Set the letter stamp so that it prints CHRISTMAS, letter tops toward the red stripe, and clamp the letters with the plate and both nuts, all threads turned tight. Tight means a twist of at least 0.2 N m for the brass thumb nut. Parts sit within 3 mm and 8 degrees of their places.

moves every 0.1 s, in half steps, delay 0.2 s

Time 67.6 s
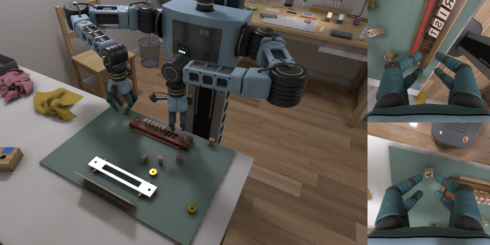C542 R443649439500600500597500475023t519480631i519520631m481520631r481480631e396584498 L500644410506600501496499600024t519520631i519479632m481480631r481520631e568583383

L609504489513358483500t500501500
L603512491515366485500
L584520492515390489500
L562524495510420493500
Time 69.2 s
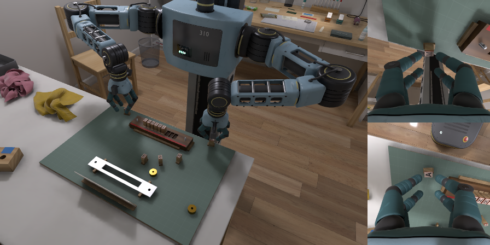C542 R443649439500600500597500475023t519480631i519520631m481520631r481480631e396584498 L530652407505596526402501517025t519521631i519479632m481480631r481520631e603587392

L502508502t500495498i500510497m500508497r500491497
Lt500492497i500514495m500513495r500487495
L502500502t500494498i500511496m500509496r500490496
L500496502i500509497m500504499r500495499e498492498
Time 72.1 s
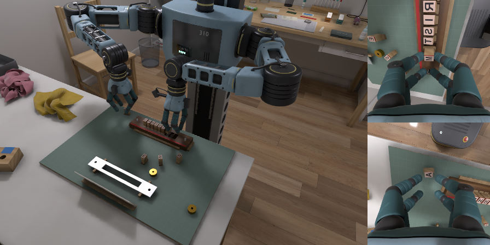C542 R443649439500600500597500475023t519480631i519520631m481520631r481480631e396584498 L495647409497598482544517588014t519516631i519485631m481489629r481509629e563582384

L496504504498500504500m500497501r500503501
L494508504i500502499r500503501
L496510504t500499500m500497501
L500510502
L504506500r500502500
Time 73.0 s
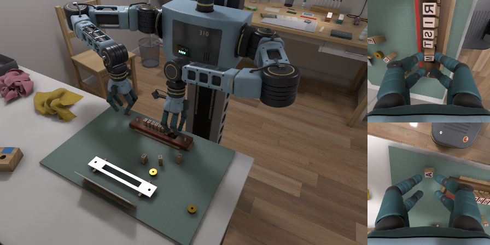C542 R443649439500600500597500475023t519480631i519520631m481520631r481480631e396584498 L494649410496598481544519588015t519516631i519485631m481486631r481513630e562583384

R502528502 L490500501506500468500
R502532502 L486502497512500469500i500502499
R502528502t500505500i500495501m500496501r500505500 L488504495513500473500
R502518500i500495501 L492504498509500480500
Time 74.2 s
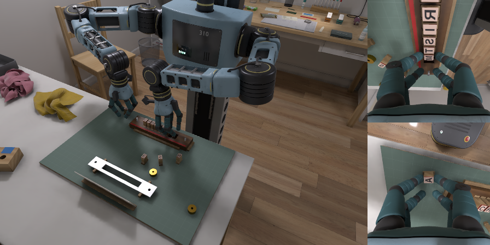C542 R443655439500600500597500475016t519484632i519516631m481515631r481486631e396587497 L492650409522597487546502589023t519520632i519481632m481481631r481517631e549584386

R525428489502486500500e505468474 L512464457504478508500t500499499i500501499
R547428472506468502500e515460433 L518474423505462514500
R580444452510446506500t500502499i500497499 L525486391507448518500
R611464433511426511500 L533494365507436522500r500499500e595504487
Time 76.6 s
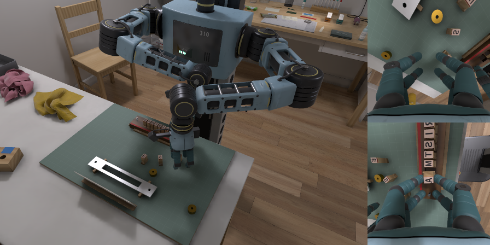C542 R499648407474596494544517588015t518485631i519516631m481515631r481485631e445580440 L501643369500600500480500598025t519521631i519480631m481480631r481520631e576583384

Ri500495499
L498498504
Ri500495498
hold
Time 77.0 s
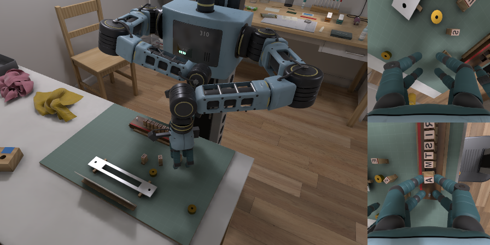C542 R499648407474596494544517588014t518485631i519516632m481515631r481485631e444580441 L501643369500600500480500598025t519521631i519480631m481480631r481520631e576583384

Rt501502499
Ri500495498
hold
Rt500503499i500495498
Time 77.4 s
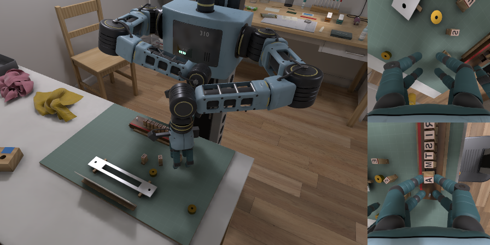C542 R499648407474596494544517588014t518485631i519515632m481515631r481485631e444580441 L501643369500600500480500598025t519521631i519480631m481480631r481520631e576583384

hold
R498502504502500500500i500496498
R494508506504502500500
R492512508t500503498i500496498
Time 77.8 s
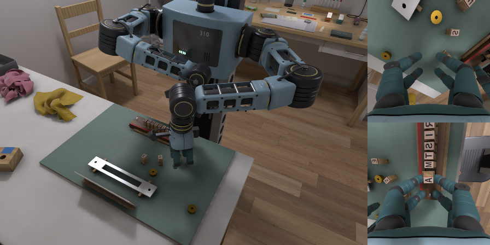C542 R499648407474596494544517588014t519484631i519515631m481515631r481485631e444580441 L501643369500600500480500598025t519521631i519480631m481480631r481520631e576583384

R494512506
R498510504
R502506502t500503499
R504504502500500498500t500501500i500496499m500498500r500501500
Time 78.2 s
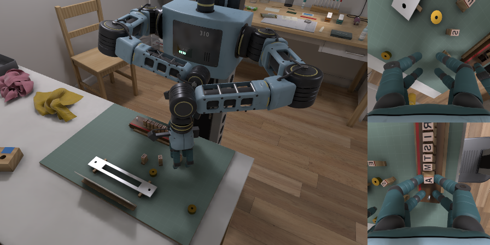C542 R498650408474596496545516588014t519485630i519515631m481515631r481485631e444581441 L501643369500600500480500598025t519521631i519480631m481480631r481520631e576583384

R502502506496500492500t500502500i500494498m500493498r500506498
R498502508497498484500t500505498i500489496m500489496r500511496
R492500506499498476500i500491497
R488500503504500468500t500505499i500493498m500495498r500505498
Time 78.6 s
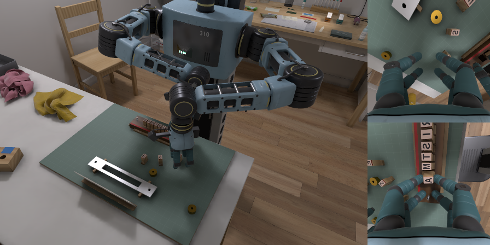C542 R498651408476597496545515588014t519484631i519515631m481512631r481488631e444581441 L501643369500600500480500598025t519521631i519480631m481480631r481520631e576583384

R486502499510500466500t500504499i500495498m500501500r500500501
R488502497511500471500t500503500i500496499r500499501
R492504498511500479500t500502499i500497499m500502501r500498501e471512515
R496504498507500486500t500501500i500498500r500499500e486508507
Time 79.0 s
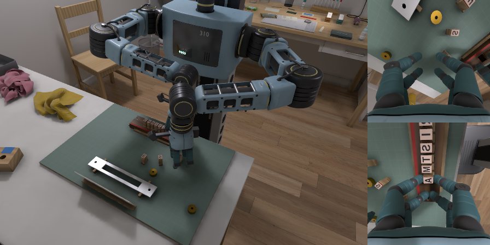C542 R497651408492600498546505589014t519484631i519514631m481508629r481493629e435584444 L500643369500600500480500598025t519521631i519480631m481480631r481520631e576583384

R498502500t500501500i500499500m500499500r500500499
Rt500498500i500502500m500501500r500499500
R500496504t500496500i500504500m500503500r500497500
R500490504t500495499i500504499m500505499r500495500
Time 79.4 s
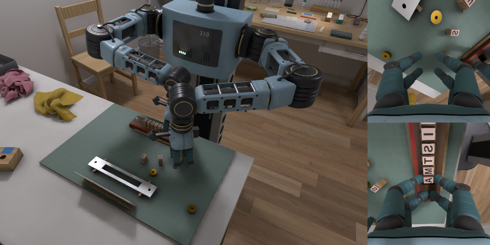C542 R496652407500600502546498589015t519484631i519515631m481508629r481492629e432585445 L501643369500600500480500598025t519521631i519480631m481480631r481520631e576583384

R500480502t500497500m500507501r500492501
R490468498t500492500i500509500m500514501r500485501
R475454487t500489501i500512501m500518502r500482502
R447454471i500511500r500485501
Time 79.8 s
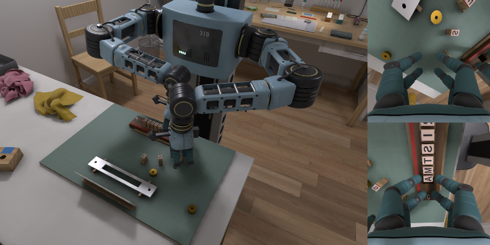C542 R496650408500600502546498589024t519479631i519519631m481514629r481486630e431585446 L501643369500600500480500598025t519521631i519480631m481480631r481520631e576583384

R414466452i500507500m500510501
R387482436498500500500t500498500r500495500 L496498504500500502500
R368492425e463498526 L490498507500500506500
R360498421e473500519 L479500515497500514500
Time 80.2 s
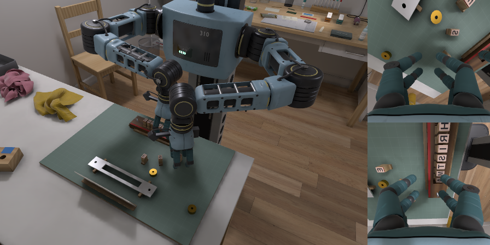C542 R487644402500600502546498589045t519469631i519530631m481530631r481471631e428583448 L501643369500600500480500598025t519521631i519480631m481480631r481520631e576583384

R356498419m500501500e481500515 L463500524495500526500
R358500419496500502500 L450500532492500536500
R362498421 L442498537492500544500
R377500432 L438502539492500546500
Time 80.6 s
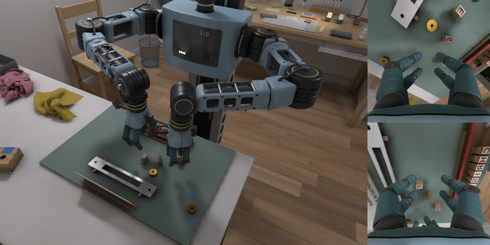C542 R465643389501600502546498589046t519468631i519531631m481531631r481469631e423583451 L496643372491600498480500598025t519521631i519480631m481480631r481520631e576583384

R405500447 L438506539492500546500
R438500467 L444514535492500542500
R467498482 L457520528494500534500
L473520521497500522500
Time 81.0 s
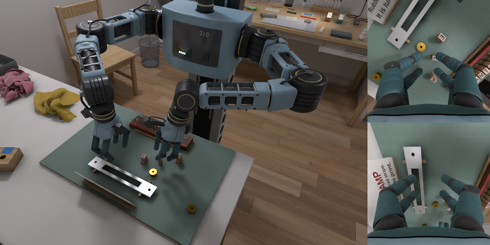C542 R446643377501600501546499589046t519468631i519531631m481531631r481469631e424584451 L486644377467594493480500598025t519521631i519480631m481480631r481520631e580586384

L485512513497500512500
hold
R500500502 L498502504
hold
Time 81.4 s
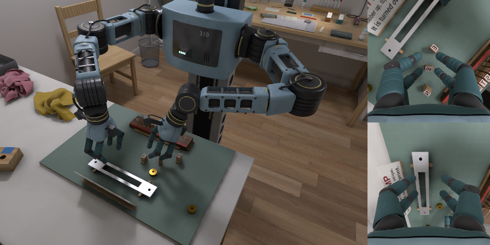C542 R444643376500600500546500589046t519468631i519531631m481531631r481469631e424585450 L481647380456590491480500598025t519521631i519480631m481480631r481520631e581590384

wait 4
R502498502 L502498502
hold
hold
hold
L500512500
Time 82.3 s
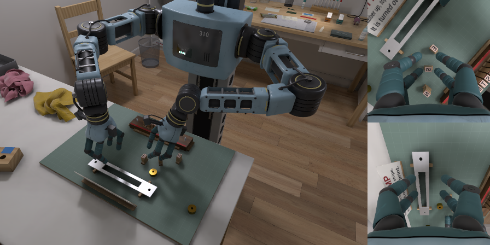C542 R444643376500600500546500589046t519468631i519531631m481531631r481469631e425585450 L481647380456589491480500598025t519521631i519480631m481480631r481520631e581590384

L500526500
L500534502
L500532502500500502500t500496500i500505500m500505500r500495500
L500524502
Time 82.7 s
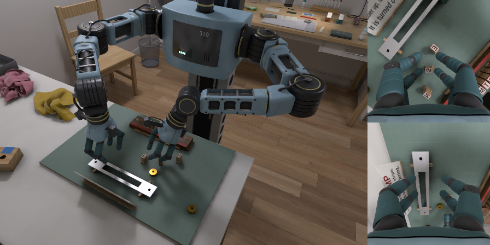C542 R444643376500600500546500589046t519468631i519531631m481531631r481469631e425585450 L481649380456589491480500598025t519521631i519480631m481480631r481520631e581591384

L500514502t500496500r500496500
Li500504499m500504499r500496499
L500502502t500493497i500512495m500512495r500488495
Lt500489495i500519491m500519491r500480491
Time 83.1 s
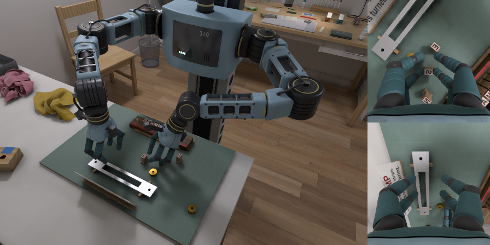C542 R444643376500600500546500589046t519468631i519531631m481531631r481469631e425585450 L481653380455589491480500598017t519517631i519484631m481483631r481516631e581593384

L500498502t500490496i500516493m500518492
L500486502t500496499i500508497m500516494r500484493
L502472502t500501501i500499501m500511496r500489496
L502448504500498500500t500506503i500488505m500499501r500501501
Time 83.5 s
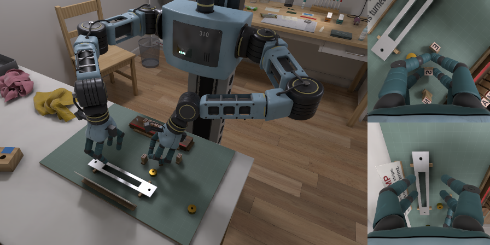C542 R444643376500600500546500589046t519468631i519531631m481531631r481469631e425585450 L481653380455589491480500598000t519509627i519497626m481485630r481514630e581593384

L504432506500490498500
L511434517504466496500m500500501r500501501
L519448527506440496500t500502501
L528468539510408495500
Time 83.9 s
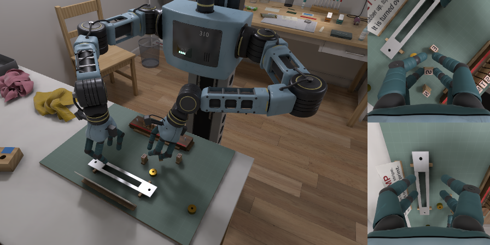C542 R444643376500600500546500589046t519468631i519531631m481531631r481469631e425585450 L481645380456589489476500597010t519514630i519488630m481484631r481516631e582590384

L534482546512386497500
L538492550514370499500r500499499
L539498552514364501500m500502499r500498499e436494497
L539498552514362503500e434498497
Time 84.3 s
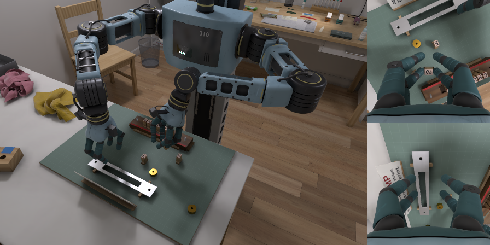C542 R444643376500600500546500589046t519468631i519531631m481531631r481469631e425585450 L486640386467591475433496574014t519515631i519485631m481484632r481517632e579587384

L539498552512362505500r500498499e436500497
L541500552512360507500
Re502502500 L541500552510360508500r500498499e448502501
Re502502500 L541500552507362512500m500502499e456474504
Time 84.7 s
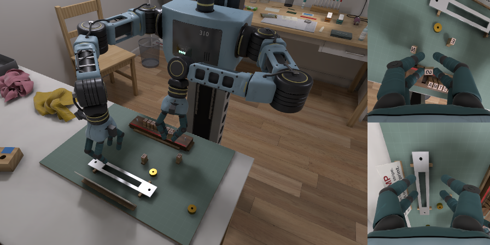C542 R444643376500600500546500589046t519468631i519531631m481531631r481469631e425584450 L492640392486593466402490515014t519515631i519485631m481484631r481516631e570587383

L542500550505366512500r500497499e468452504
L538500544503380512500m500503499e478454505
L530502536502400508500e484472503
L519510525502432506500
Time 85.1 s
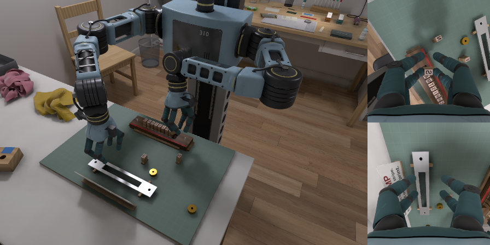C542 R444643376500600500546500589046t519468631i519531631m481531631r481469631e425585450 L499640401507595468425484436014t519515631i519485631m481484631r481516631e563584384

L507522516500460502500
L497530512
L494534510
hold
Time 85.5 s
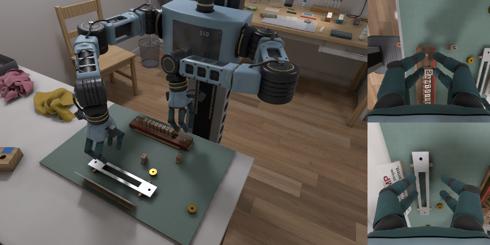C542 R444643376500600500546500589046t519468631i519531631m481531631r481469631e425585450 L503642405515595473453482413014t519515631i519485631m481484631r481516631e561581384

L500514504r500496499
hold
hold
Lm500504499
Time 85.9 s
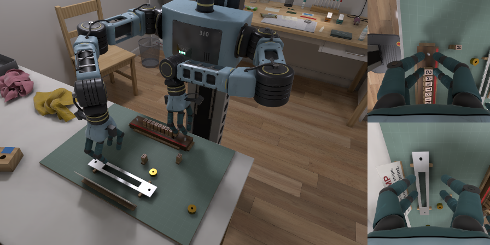C542 R444643376500600500546500589046t519468631i519531631m481531631r481469631e425585450 L502646406516595473456483412014t519515631i519485631m481484631r481516631e559583384

hold
L498500502502500500500
L494504504504500502500
L492508504
L494510504504500502500
L498510502
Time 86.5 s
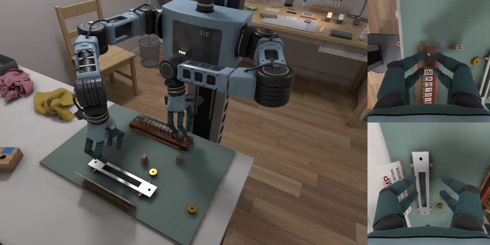C542 R444643376500600500546500589046t519468631i519531631m481531631r481469631e425585450 L501646406516595474456483412014t519515631i519485631m481484631r481516631e559583384

L502506500
L504504502498500498500
L504502506494498492500
L498502506495498484500r500496499e462494508
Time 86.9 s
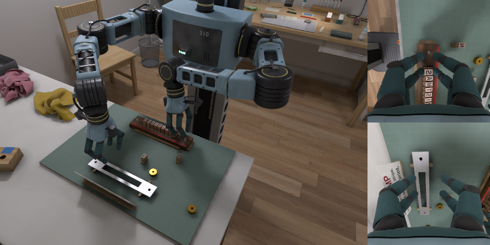C542 R444643376500600500546500589046t519468631i519531631m481531631r481469631e425585450 L501648406515596476456484411014t519515631i519485631m481484631r481516631e559584384

L492502506499498474500r500496499e445480513
L486502501506500468500r500496499e437472519
L486502497512500467500m500504499r500496499e439470521
L486502495513500473500e453478518
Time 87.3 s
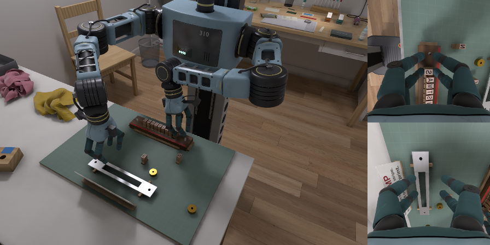C542 R444643376500600500546500589046t519468631i519531631m481531631r481469631e425585450 L501649407522594474456486411014t519515631i519485631m481484631r481516631e554583385

L492504496511500481500
L496504498507500488500t500505500i500494500m500498500r500502500
Lm500497500r500503500
L500500502500498498500t500505500m500496500r500504500
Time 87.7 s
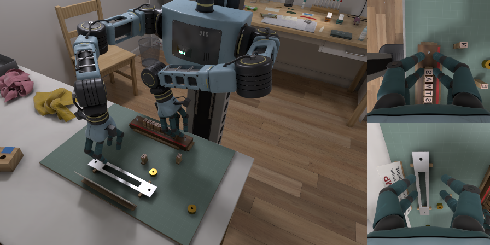C542 R444643376500600500546500589046t519468631i519531631m481531631r481469631e425585450 L499649406537591480455498411014t519515631i519485631m481485631r481516631e546580388

L502496502500500500500m500496500
R506498498 L502490502r500503500
R515498489 L502482502e500484502
R529502473 L502474498e502468504
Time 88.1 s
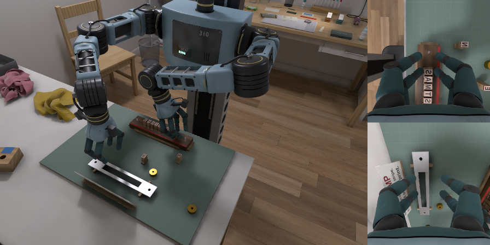C542 R444643376500600500546500589046t519468631i519531631m481531631r481469631e425585450 L498650406540590481455502411025t519521631i519479631m481481631r481519631e544580388

R546508454 L502470492500502502500e506460504
R555520445 L505472472502508506500t500503500i500497500m500496500r500504500
R553536449 L511482440505514510500
R540544464 L517490407509522516500i500497500
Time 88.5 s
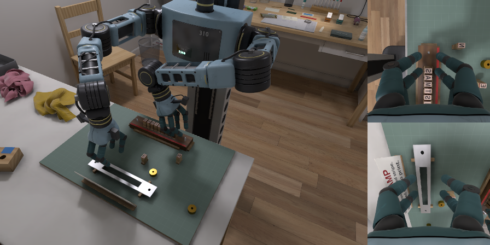C542 R447644372500600501546499589046t519468631i519531631m481531631r481469631e430585446 L498646406540590481454502411026t519521631i519479631m481479631r481521631e545576389

R525542479 L520496377513530523500
R510530493 L523496359515534525500
R504516500 L526496349517536525500
L526496345519538525500
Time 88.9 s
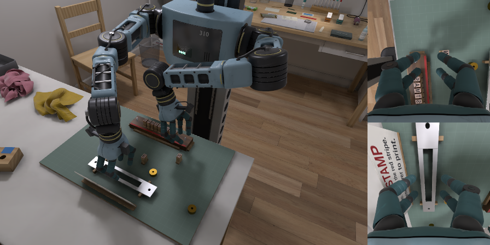C542 R454649365500600501546499589046t519468631i519531631m481531631r481469631e444589440 L500644396532593482447502415031t519524631i519476631m481476631r481524631e556573386

L526498343521538525500
L526502345521538523500
L526508349519536521500
L520522371517530519500
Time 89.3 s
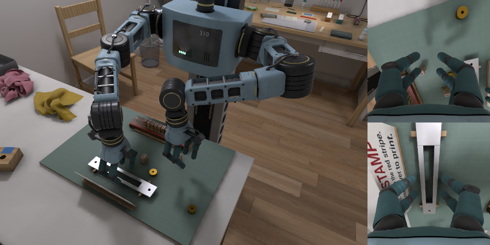C542 R455652364500600500546500589046t519468631i519531631m481531631r481469631e445591440 L504644368514598489429502430032t519524631i519476631m481475631r481524631e571576384

L515542403513524515500
L509552438
L505550470502508504500
L503536488
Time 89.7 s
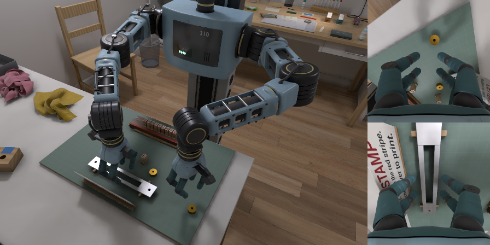C542 R455652364500600500546500589046t519468631i519531631m481531631r481469631e445590440 L507647346502600499418501443032t519524631i519476631m481475631r481525631e573582384

L500520500
hold
hold
hold
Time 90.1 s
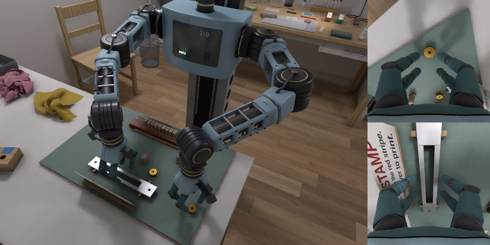C542 R455652364500600500546500589046t519468631i519531631m481531631r481469631e445590440 L508654342500600500416500446032t519524631i519476631m481475631r481525631e572586383

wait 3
R498498506
L498498504
hold
hold
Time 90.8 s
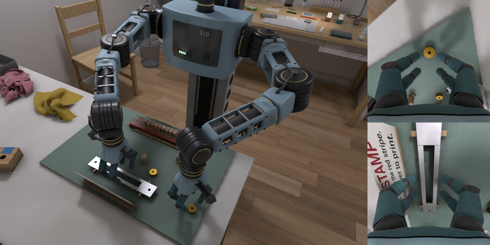C542 R455652364500600500546500589046t519468631i519531631m481531631r481469631e445590440 L508654342500600500416500446032t519524631i519476631m481475631r481525631e572586383

hold
L500498502
hold
R500504506
R502516506
R502526506
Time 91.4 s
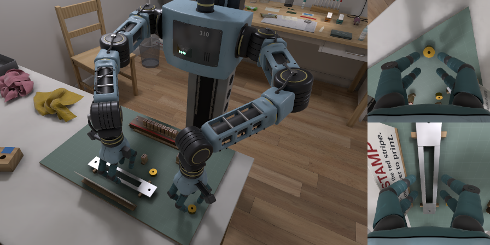C542 R455652364500600500546500589046t519468631i519531631m481531631r481469631e444590440 L508654342500600500416500446032t519524631i519476631m481475631r481525631e571586383

R502530506
R500526506t500505500i500495500m500495500r500505500
R500518506
Rt500505500i500495500m500495500
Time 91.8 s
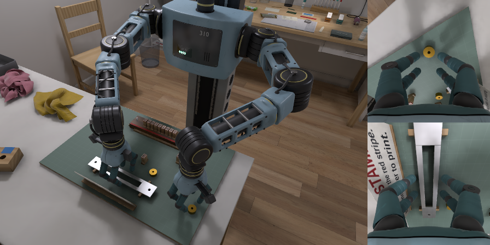C542 R455656364500600500546500589046t519468631i519531631m481531631r481469631e445592440 L508654342500600500416500446032t519524631i519476631m481475631r481525631e571586383

R500504504t500504499i500495499m500494499r500505499
Rt500509498i500487497m500487497r500513497
Rt500513496i500481494m500481494r500519494
R498492504t500511497i500483495m500484495r500516495
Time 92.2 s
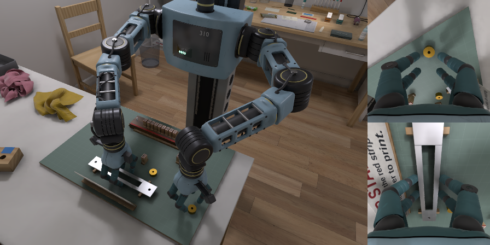C542 R455658364500600500546500589037t519473631i519527631m481527631r481473631e445593440 L508654342500600500416500446032t519524631i519476631m481475631r481525631e571586383

R498480504t500508498i500487497m500487497r500513497
R500460508t500506498i500489497m500489497r500510497
R505436514t500505499i500490498m500491498r500509498e480464501
R514428533504500498500t500505499i500491498r500508498
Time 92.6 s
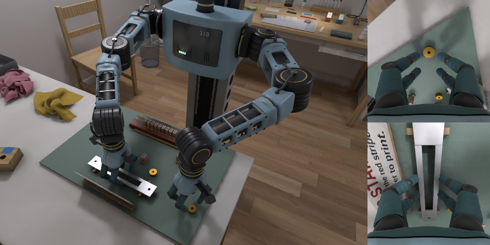C542 R455657364500600500546500589035t519475631i519526631m481526631r481475630e445593440 L508654342500600500416500446032t519524631i519476631m481475631r481525631e571586383

R529436560508500494500
R544458588512500493500t500506499i500490498r500509498
R556476613516500491500
R564488629519500489500
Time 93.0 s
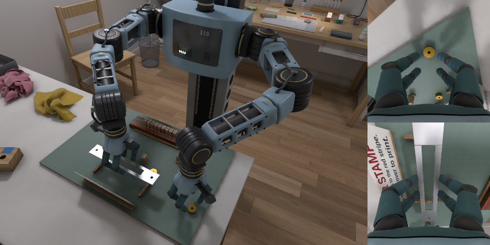C542 R457648368500600502546498589035t519474631i519526631m481526631r481474631e439587442 L508654342500600500416500446032t519524631i519476631m481475631r481525631e571585383

R569494636521500489500
R571498640521500489500
R571500640523500489500
R566502629521500489500e467494524
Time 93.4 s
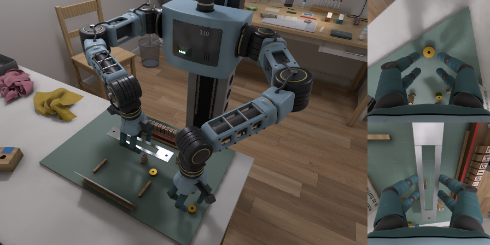C542 R468645389506599511546487588035t519474631i519526631m481526631r481474631e426587449 L508654342500600500416500446032t519524631i519476631m481475631r481525631e571585383

R558504613519498489500t500505499i500492498m500492498r500508498e477492517
R544510588514500493500
R527516557510500495500
R514516531
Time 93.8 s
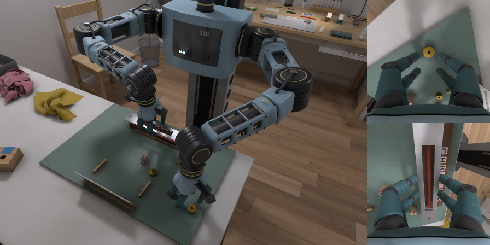C542 R477645407510598520545478586035t519474631i519526631m481526631r481474631e420587453 L508654342500600500416500446032t519524631i519476631m481475631r481525631e571586383

R507512514
hold
hold
hold
